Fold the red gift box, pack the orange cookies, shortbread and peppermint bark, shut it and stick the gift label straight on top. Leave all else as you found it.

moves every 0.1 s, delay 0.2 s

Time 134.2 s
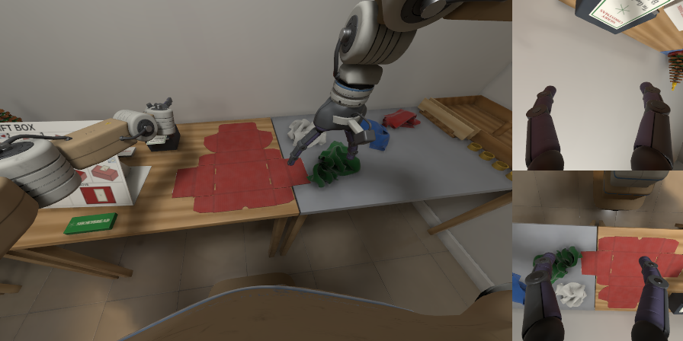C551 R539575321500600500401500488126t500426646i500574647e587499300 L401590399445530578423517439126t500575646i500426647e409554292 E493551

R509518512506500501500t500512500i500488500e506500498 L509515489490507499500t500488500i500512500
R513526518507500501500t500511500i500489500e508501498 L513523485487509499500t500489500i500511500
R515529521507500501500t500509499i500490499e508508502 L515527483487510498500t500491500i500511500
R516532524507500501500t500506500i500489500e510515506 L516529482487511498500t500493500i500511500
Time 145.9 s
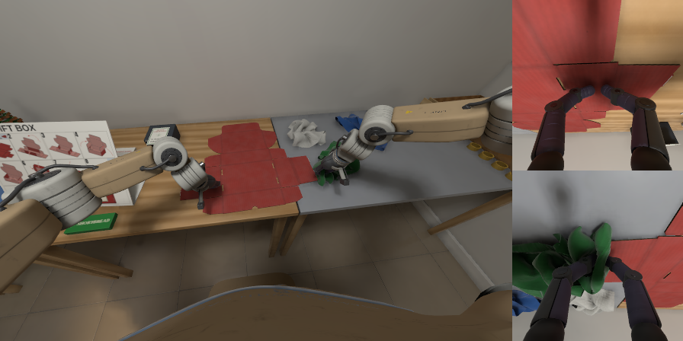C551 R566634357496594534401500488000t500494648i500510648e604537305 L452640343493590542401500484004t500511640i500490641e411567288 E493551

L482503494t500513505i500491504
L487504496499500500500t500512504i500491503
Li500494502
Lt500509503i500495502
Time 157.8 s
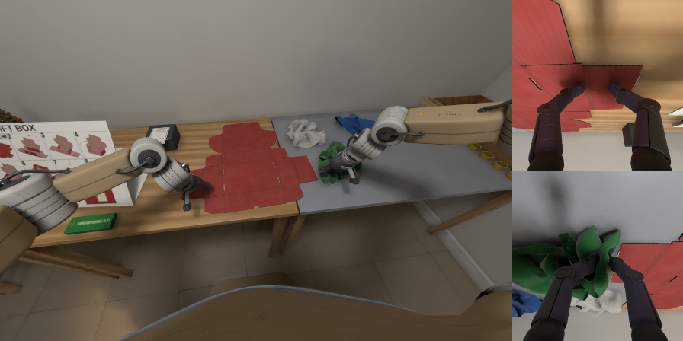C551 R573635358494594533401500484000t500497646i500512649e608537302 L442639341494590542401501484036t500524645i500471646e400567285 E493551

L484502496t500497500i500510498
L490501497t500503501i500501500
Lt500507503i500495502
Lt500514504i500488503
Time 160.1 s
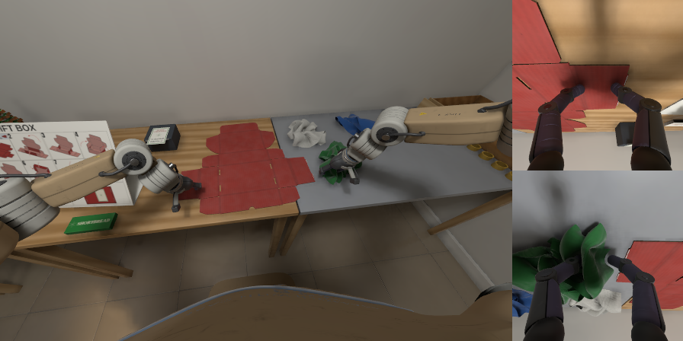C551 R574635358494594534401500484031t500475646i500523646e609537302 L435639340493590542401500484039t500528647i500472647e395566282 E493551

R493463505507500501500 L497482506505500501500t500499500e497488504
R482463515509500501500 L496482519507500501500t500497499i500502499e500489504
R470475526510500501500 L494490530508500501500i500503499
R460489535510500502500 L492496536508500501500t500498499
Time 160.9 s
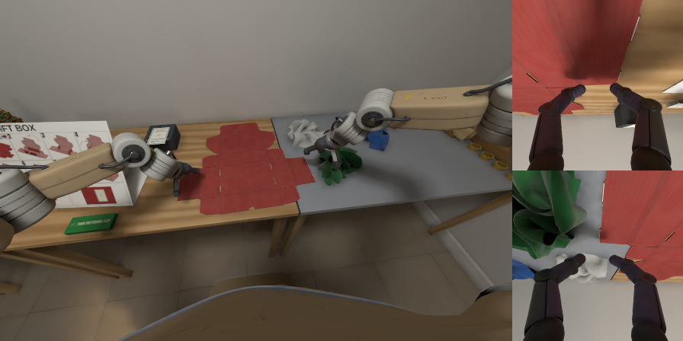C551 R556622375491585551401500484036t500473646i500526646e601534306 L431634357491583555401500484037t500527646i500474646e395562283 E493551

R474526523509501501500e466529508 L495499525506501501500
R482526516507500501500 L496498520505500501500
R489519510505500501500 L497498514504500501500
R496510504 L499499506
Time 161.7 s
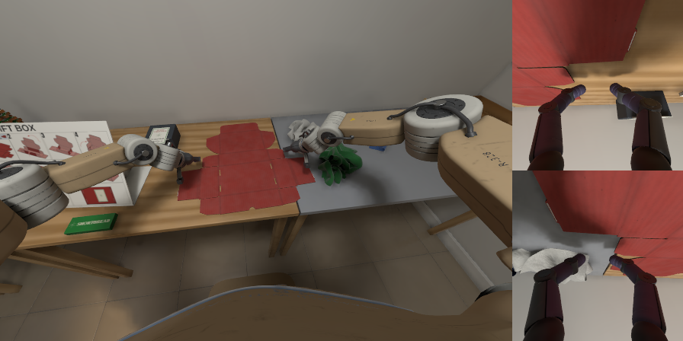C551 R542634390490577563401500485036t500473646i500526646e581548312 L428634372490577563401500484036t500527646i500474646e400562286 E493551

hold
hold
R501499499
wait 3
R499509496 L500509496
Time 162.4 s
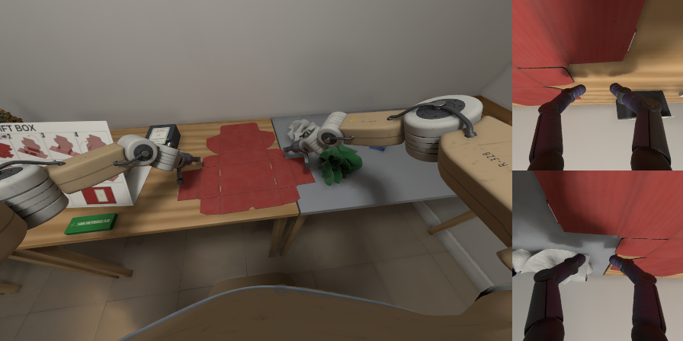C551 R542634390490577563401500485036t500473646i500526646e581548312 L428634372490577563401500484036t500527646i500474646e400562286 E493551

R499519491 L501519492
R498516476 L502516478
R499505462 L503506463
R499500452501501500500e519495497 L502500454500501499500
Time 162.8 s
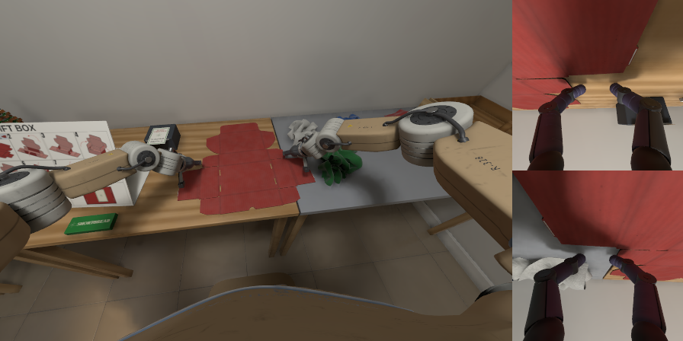C551 R542639388490577563401500485036t500473646i500526646e581550311 L429639370489577563401500484036t500527646i500474646e401564285 E493551

R500500450500501500500 L502500454500502500500e476503484
R500500451 L501500455e479502485
R501500452499501500500 L501500455500501500500e482502484
R501500453 L501500456499501500500
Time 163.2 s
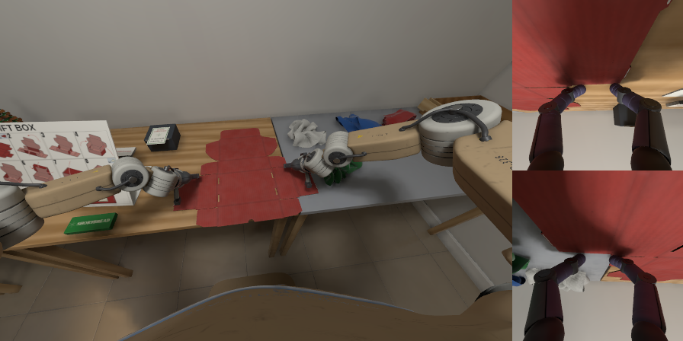C551 R541639369491577564401500486036t500473646i500526646e589549310 L429639353491576564401500486036t500527646i500474646e391567279 E493551

R501500455500501499500 L501500459499501500500
R501500463 L501500467499501500500
R501500472 L501500474
R500500485 L501500486500501500500
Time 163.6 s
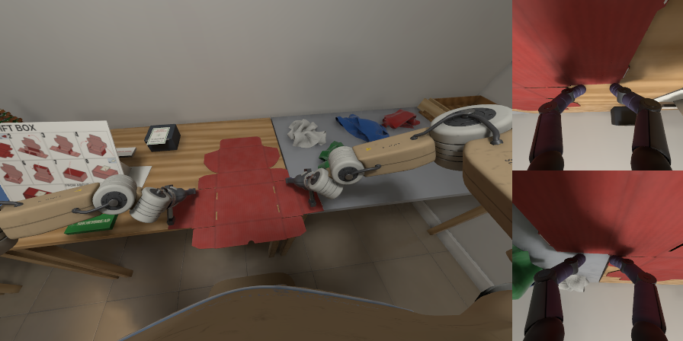C551 R541640351492576564401500487036t500473646i500526646e594550308 L430640336492577564401500487036t500527646i500474646e383568272 E493551

R500500493 L500500494
R500500498499500500500
Ri500501501
hold
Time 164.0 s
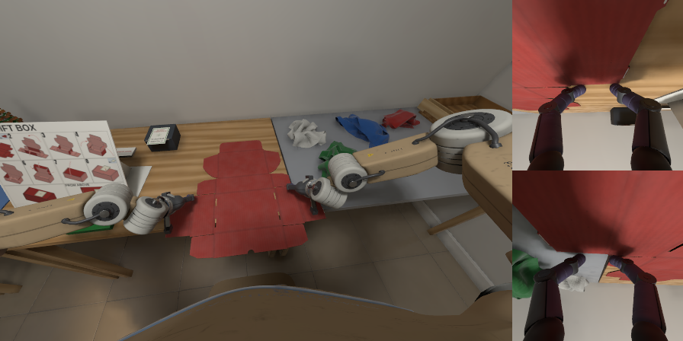C551 R541640346492576564401500487036t500473646i500525646e595551308 L430640332492576564401501487036t500527646i500474646e381569269 E493551

R500498499 L501497499499501500500t500494500i500505500
R500493501 L504483499496502495500t500495499i500506499
R500488503i500499500 L509468496492504490500t500485495i500522493
R500487505499497504500t500501500i500499500 L523470483489505487500t500477490i500534484e500484510
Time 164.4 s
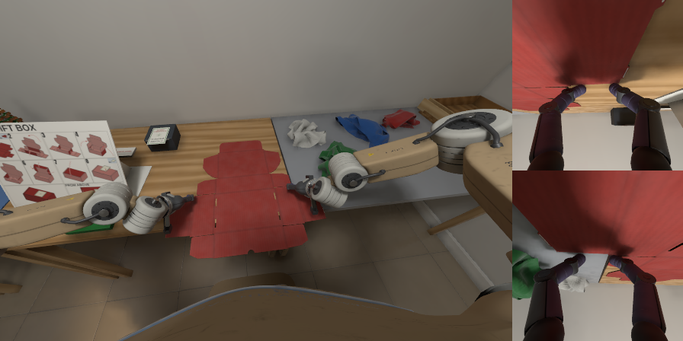C551 R541639346492577563401500487036t500473646i500526647e595551308 L430639331493577563401501488032t500524646i500476646e381569269 E493551

R501491505497494509500 L537481469488506486500t500499501i500501501e505489512
R502493506496491512500 L547491461487506486500t500506504i500490505
R502493505496490513500 L549494459487506486500t500500501i500501502
R501492506497490513500e530502481 L550495459488506485500t500502502i500494503
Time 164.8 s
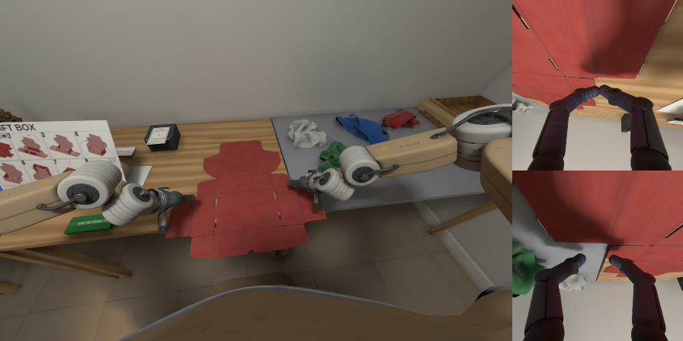C551 R541636348483578560402492483035t500474646i500525647e600548306 L441630323512585552402518494002t500512643i500494641e380564271 E493551

R501493506497491513500 L549495460488506485500t500496499i500507498
R500494506497491513500 L549495459487506485500t500503502i500493503
R500495505497490513500 L548496459488506485500
R500496505497490513500 L547499460488506485500
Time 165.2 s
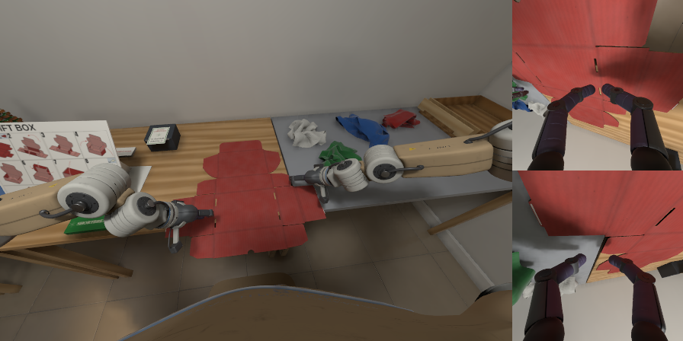C551 R541633351462576553408474471034t500474646i500525647e611547299 L461628306533587535407537497007t500514645i500490644e385566274 E493551

R499496505497491513500 L543505463489506486500
R499498505496491512500 L528517476493504491500i500499500
R498500505496491512500 L514527487497502495500
R496501504497491512500 L503524496
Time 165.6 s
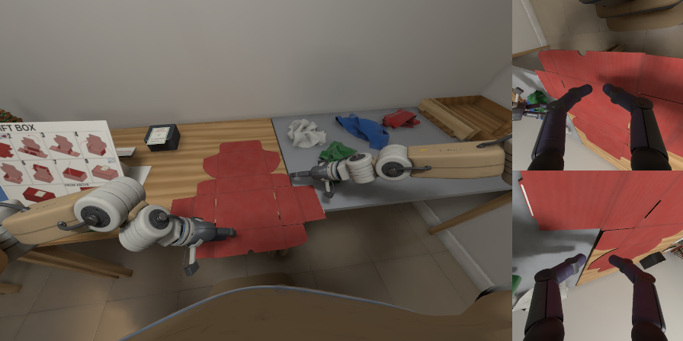C551 R540632353443570543418457461034t500474646i500525647e616549295 L480630291552584519415553497015t500516646i500484647e390573275 E493551

R496503503497491513500 L500517498500500499500
R496504503496491513500 L499511499
R495504503496491512500 L499510499
R486502500498494507500 L499506500t500501501
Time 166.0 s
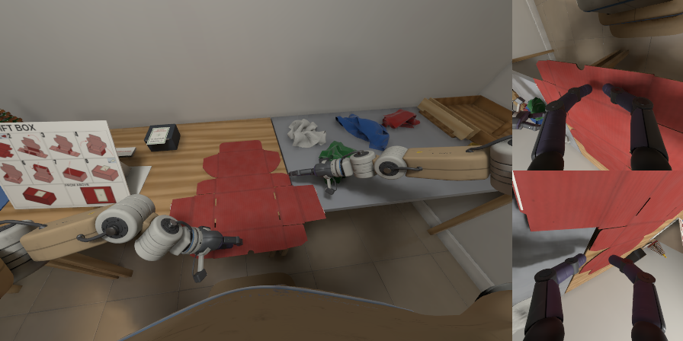C551 R539633355427560532432442454034t500474646i500525647e615553295 L482638289554583517416555497015t500516645i500484646e390580269 E493551

R477500497 Lt500502501
R472499496
R473500495 L500497501
R482499496 L502487510499498500500
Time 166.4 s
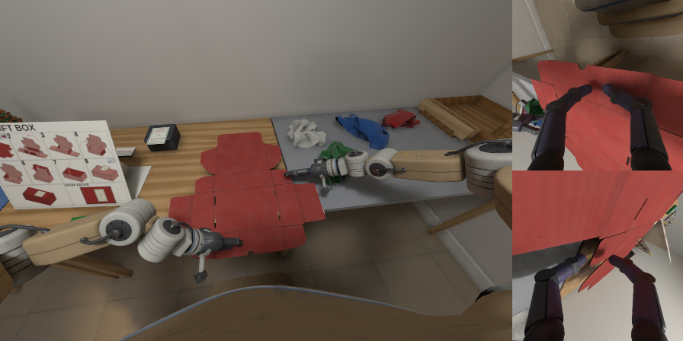C551 R532635355420555524441435452034t500474646i500525647e610558298 L482641289554583517416555497014t500515646i500484646e390582267 E493551

L506478522498495500500t500502501
L513478534497491500500t500501500e519483529
L517485540495487500500e525486528
L519489543495485499500t500499499e529489525
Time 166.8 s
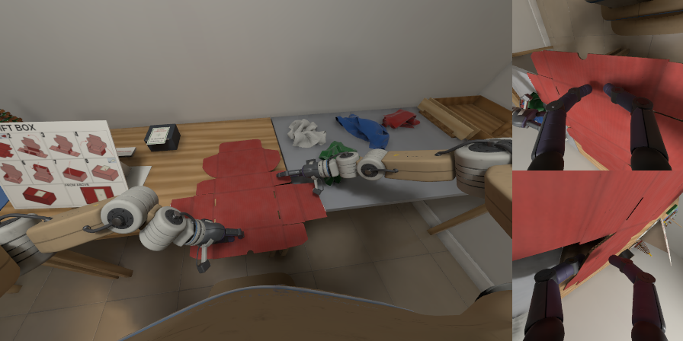C551 R526635354420555525441435452034t500474646i500525647e607559299 L484635296553583518417555492016t500517647i500484646e392579271 E493551

L518490545495485499500t500499500
Rt500501500 L514492545496487500500
L509494545497490500500
L502498540499494500500
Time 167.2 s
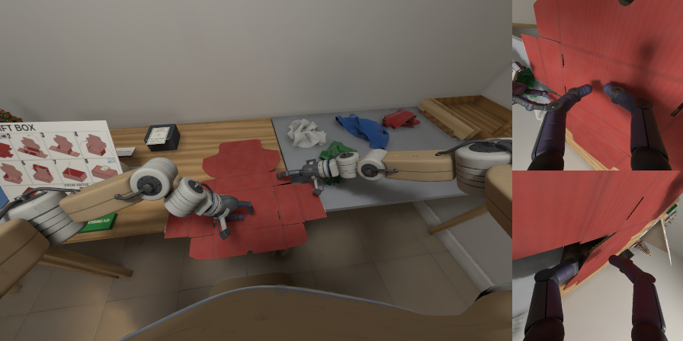C551 R526635354420555525441435452034t500474646i500525647e607559299 L491632314550584522421554471016t500517646i500484646e403574281 E493551

L498502533
L497508518
L498512506
L498515499
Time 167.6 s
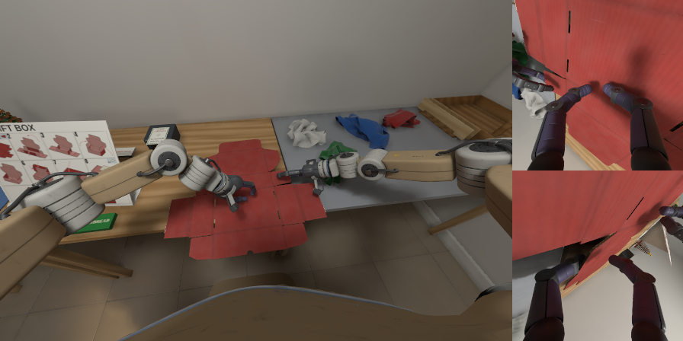C551 R526635354420555525441435452034t500475646i500525647e607559299 L492632329548585523423553464016t500517646i500484646e411571286 E493551

L499515498
L499510498
Lt500503501
Rt500501500 Lt500506502
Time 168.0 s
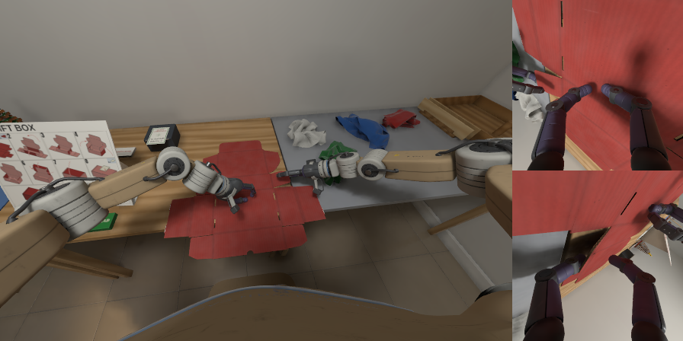C551 R526635354420555525441435452034t500474646i500525647e607559299 L492638330548585524423553465012t500512645i500484646e412573285 E493551

Lt500507502
Lt500508503
Lt500508503
R498498499 L499502498t500509503
Rt500502500 Lt500510503
R498498499 Lt500511504
R498498499
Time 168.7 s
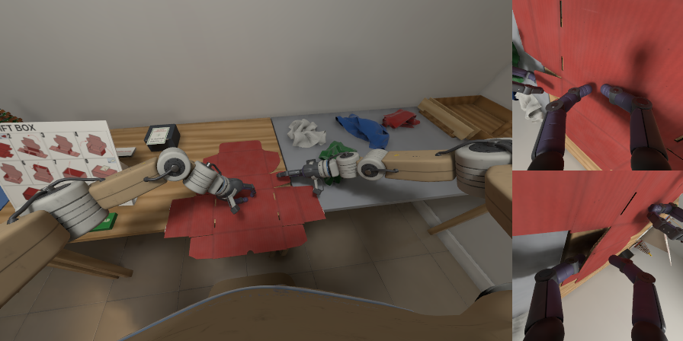C551 R526635354420555525441435452035t500474646i500525647e607559299 L492638330548584524423554465012t500513644i500484646e412573285 E493551

Lt500512504
Rt500502499 Lt500512504
Lt500513505
R495492499498502496500e496489506 Lt500514505
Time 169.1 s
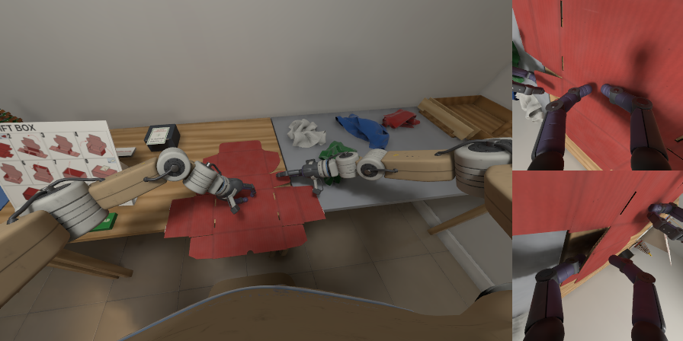C551 R526635354420555525441435452034t500474647i500525647e607559299 L492638330548584524423554465012t500513644i500484646e412573285 E493551

R488482498494506489500e494473512
R478475498492510481500 Lt500515504
R470475497492511476500 Lt500515504
R465481497494511475500
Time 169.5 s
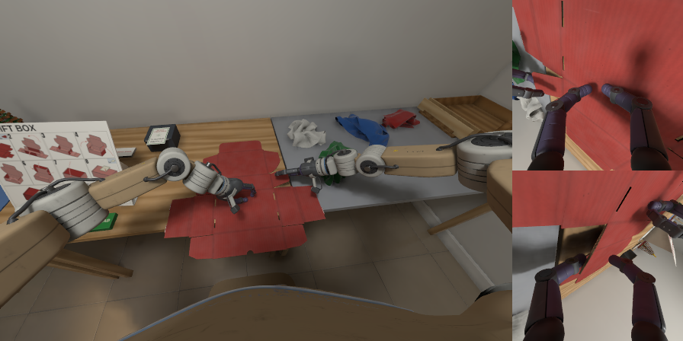C551 R524632354424560526435437456034t500474646i500525647e606554301 L492638331548584524423554465013t500514645i500484646e412573286 E493551

R462489497496509477500 Lt500516504
R461497496499508480500
R464507496500506484500
R470513496500505487500e440500505 Lt500517505
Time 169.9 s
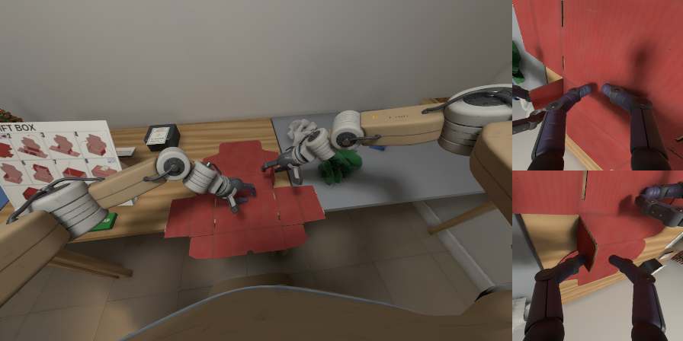C551 R511626353451583528413458472034t500474646i500525647e589541311 L492637331548584524423554465014t500514645i500484646e412573286 E493551

R476516497500504489500
R484513497500503492500
hold
R503497499500500501500
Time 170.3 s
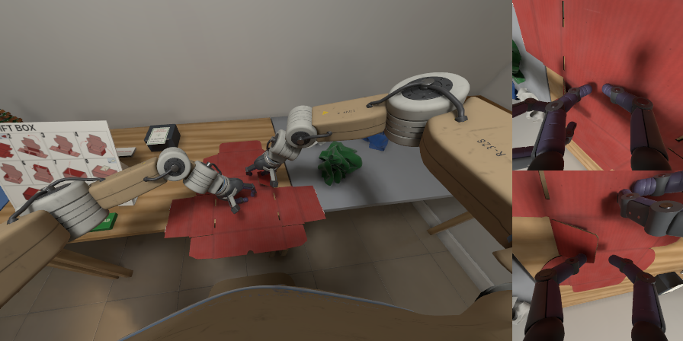C551 R500631353470590531405476479033t500475646i500525647e566540314 L493637331548584524424554465014t500515646i500484646e412573286 E493551

R511487500500499505500 Lt500517504
R520482501500497509500t500504501i500494500
R528482502500496511500
R532491504501498504500t500504500
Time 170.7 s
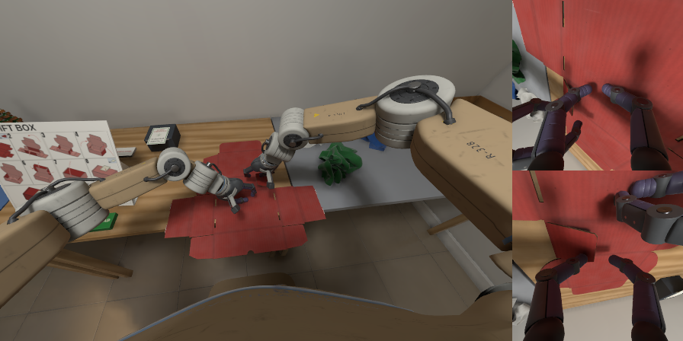C551 R500631352471590531405476480032t500476646i500525647e566540314 L493637331549584524424554465014t500515645i500484646e412573286 E493551

R534502506503504491500t500506500i500494500
R525507505504506485500t500506500i500494500e485491502
R512503502502504490500t500505500i500494500e486493502 L497505498499500500500
Rt500505500i500494500
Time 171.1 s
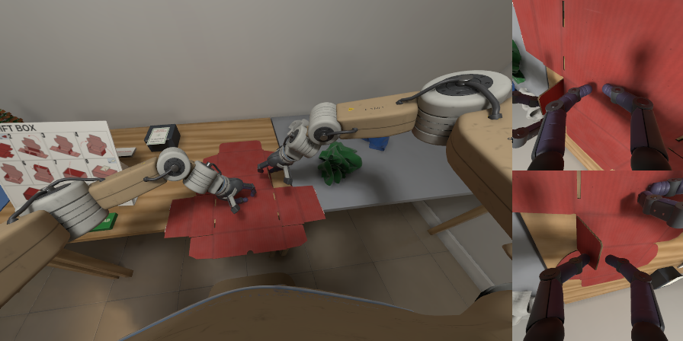C551 R512628354467589532406473478021t500481646i500519647e579538313 L492637331548584524423554465015t500515645i500484646e412573286 E493551

R500499499t500506500i500494500
R499497498i500494500 L498504497
R500495494t500506500i500494500
R501491489t500506500i500494500
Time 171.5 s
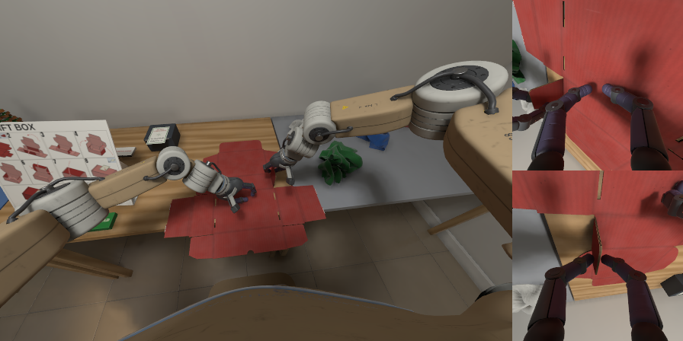C551 R516628355476591535404482481008t500488646i500512647e576536314 L492637331549584523424554464014t500515645i500484646e412573286 E493551

R502489483t500508496i500489494
R502488478t500516491i500475485
R502490474t500524484i500464474
R502493471t500525484
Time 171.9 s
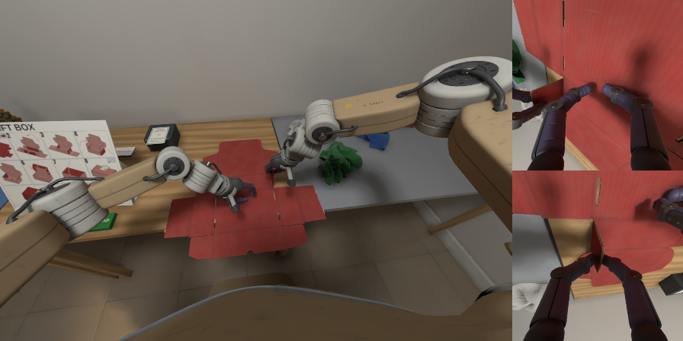C551 R516626351476591535403482481000t500492647i500508648e578534313 L492637330549584524424554464014t500515645i500484646e412573285 E493551

R503497469t500525485i500464475
R502501471 Lt500516504
R501505473
R501509476e498504501 L498505501t500515504
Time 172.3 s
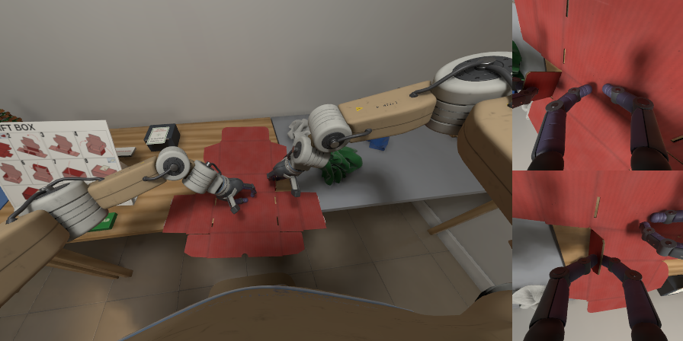C551 R518624341477591535403482481000t500493645i500507646e581533313 L492637330549584523424554464015t500516645i500484646e412573286 E493551

R501512480
R501512487 Lt500514504
R501511492
R501506500
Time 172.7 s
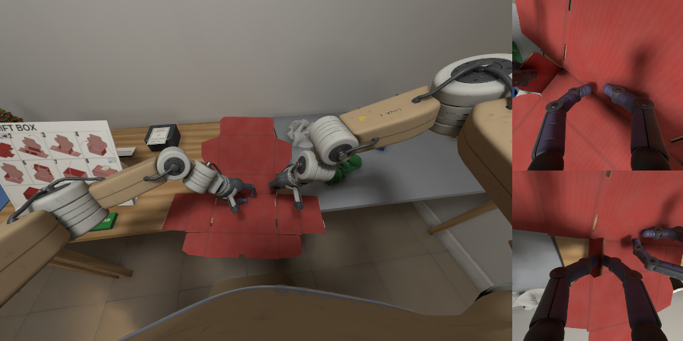C551 R518626334476590537403482481000t500495644i500508647e581533313 L492637330549584523424554464016t500516645i500484646e412573286 E493551

R500501507 Lt500513504
R500497514
R498495518
R497494521t500511494i500479489
